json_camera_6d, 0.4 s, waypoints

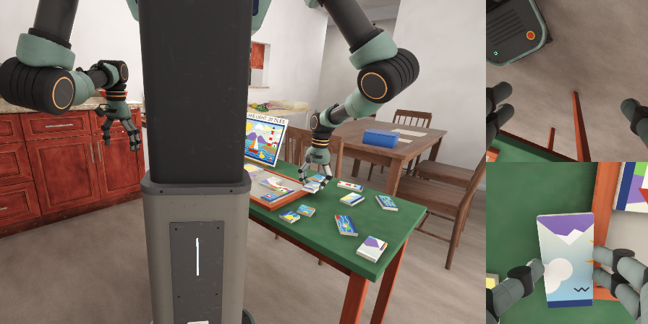R 269 83 958, -5 95 32, -79 -23 57, 44, tips 0 -30 145, 12 31 147, -12 31 147. L -419 -62 865, -5 95 32, -94 -16 31, 103, tips 0 61 145, 12 -59 147, -12 -59 147. Base. Camera 422, 5 -95 -32
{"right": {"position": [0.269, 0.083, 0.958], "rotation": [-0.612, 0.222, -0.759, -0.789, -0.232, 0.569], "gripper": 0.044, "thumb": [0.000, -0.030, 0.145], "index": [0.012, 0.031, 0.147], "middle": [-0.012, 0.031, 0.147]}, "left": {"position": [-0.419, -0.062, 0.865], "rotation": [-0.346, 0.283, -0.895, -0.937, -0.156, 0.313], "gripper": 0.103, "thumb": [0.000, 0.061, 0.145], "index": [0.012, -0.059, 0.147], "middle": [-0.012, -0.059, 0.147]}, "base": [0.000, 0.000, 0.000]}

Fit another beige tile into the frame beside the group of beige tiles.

{"right": {"position": [0.162, 0.033, 1.053], "rotation": [-0.683, 0.197, -0.703, -0.728, -0.253, 0.637], "gripper": 0.029, "thumb": [0.000, -0.021, 0.143], "index": [0.012, 0.024, 0.146], "middle": [-0.012, 0.024, 0.146]}, "left": {"position": [-0.420, -0.062, 0.866], "rotation": [-0.346, 0.283, -0.894, -0.937, -0.154, 0.314], "gripper": 0.104, "thumb": [0.000, 0.061, 0.145], "index": [0.012, -0.060, 0.147], "middle": [-0.012, -0.060, 0.147]}, "base": [0.000, 0.000, 0.000]}
